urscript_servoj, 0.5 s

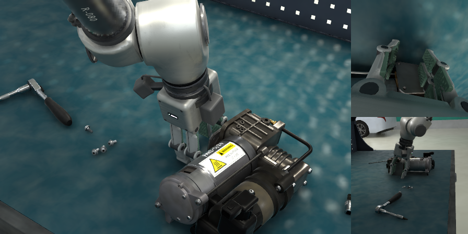R joints -64 48 91 -18 26 -52, 654 512 28, 24 19 -95, 71 63 31, 48. Camera 475 -115 576, 17 78 -61, 98 -19 3
servoj([-1.1240, 0.8336, 1.5858, -0.3148, 0.4603, -0.9027])
rq_move(146)

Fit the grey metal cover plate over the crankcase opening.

servoj([-1.1214, 0.8374, 1.5722, -0.3122, 0.4708, -0.9066])
